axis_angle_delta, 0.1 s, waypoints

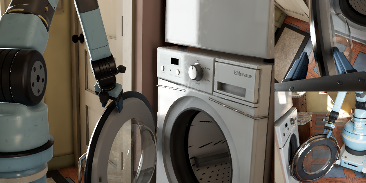R 771 -217 774, 60 -12 -79, -43 -88 -19, 59. Camera -813 -269 1179, 98 -3 -21, -3 -100 1

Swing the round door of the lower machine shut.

position: 2.9 4.9 0.1; rotation: 0.83 -0.14 -0.54 8.8; gripper: 6.0
